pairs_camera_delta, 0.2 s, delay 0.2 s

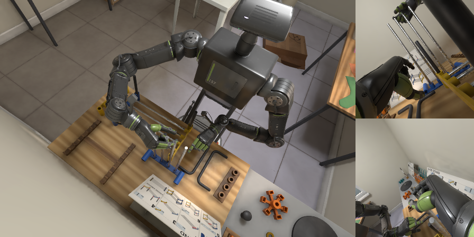R -14 67 668, 87 6 49, 20 86 -47, 7, tips 15 31 124, 16 63 125, 7 43 74, -10 40 66, -22 39 59. L 75 160 961, -60 76 26, 35 -4 93, 50, tips 15 -3 124, 15 -91 125, 7 -44 74, -10 -41 66, -21 -39 59. Base. Camera 1037, 11 -45 -89

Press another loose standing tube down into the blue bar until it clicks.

R: position x=-1 y=-3 z=-9 rotation rx=+2.2 ry=-1.1 rz=+0.6 grip=+1 thumb thumb_x=+0 thumb_y=+0 thumb_z=+0 index index_x=-6 index_y=+1 index_z=+0 middle middle_x=+0 middle_y=+0 middle_z=+0 ring ring_x=+0 ring_y=+0 ring_z=+0 little little_x=+0 little_y=+0 little_z=+0 | L: position x=-2 y=+2 z=+0 rotation rx=+0.1 ry=+0.2 rz=-0.1 grip=-1 thumb thumb_x=+1 thumb_y=+0 thumb_z=+0 index index_x=+1 index_y=+0 index_z=+0 middle middle_x=+0 middle_y=+0 middle_z=+0 ring ring_x=+0 ring_y=+0 ring_z=+0 little little_x=+1 little_y=-1 little_z=+0 | base forward=+0 left=+0 turn_left=+0.0
